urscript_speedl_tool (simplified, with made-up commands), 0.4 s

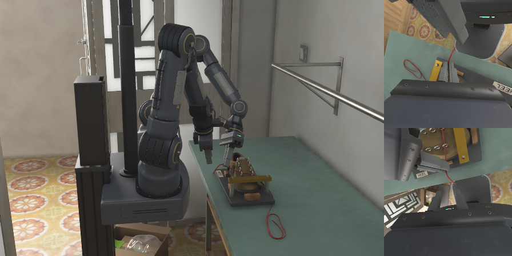R 67 588 1516, 16 95 28, -3 29 -96, 33. L 134 619 1531, -24 83 -51, -38 40 83, 2. Base. Camera 1535, 0 30 95, 100 0 0

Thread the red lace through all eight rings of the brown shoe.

right: speedl(in_tool([0.013, 0.044, -0.009, 0.03, -0.09, -0.57]), a=5)
right: rq_move(177)
left: speedl(in_tool([0.014, 0.099, -0.048, -0.29, -0.03, 0.51]), a=5)
left: rq_move(254)
set_base([0.000, 0.000, 0.000])
